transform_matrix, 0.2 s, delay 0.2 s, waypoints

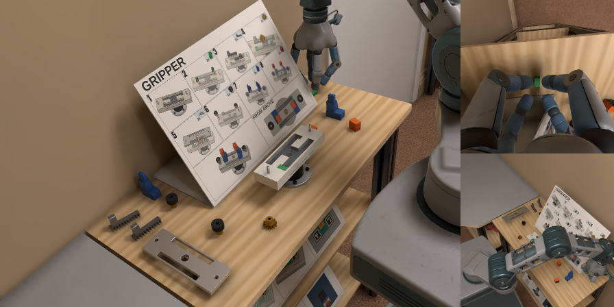R 579 -246 44, -4 12 -99, -74 66 11, 28, tips 0 -23 157, 23 0 157, 0 24 158, -23 0 157. Base. Camera -123 581 722, 62 -46 -64, -68 -72 -14
matrix: -0.673 -0.738 -0.042 0.579 -0.737 0.665 0.122 -0.246 -0.063 0.113 -0.992 0.044; gripper: 0.028; thumb: 0.000 -0.023 0.157; index: 0.023 0.000 0.157; middle: 0.000 0.024 0.158; ring: -0.023 0.000 0.157
base: 0.000 0.000 0.000

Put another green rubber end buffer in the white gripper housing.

matrix: -0.667 -0.744 -0.043 0.578 -0.742 0.659 0.122 -0.244 -0.062 0.113 -0.992 0.022; gripper: 0.027; middle: 0.000 0.023 0.158; ring: -0.024 0.000 0.157
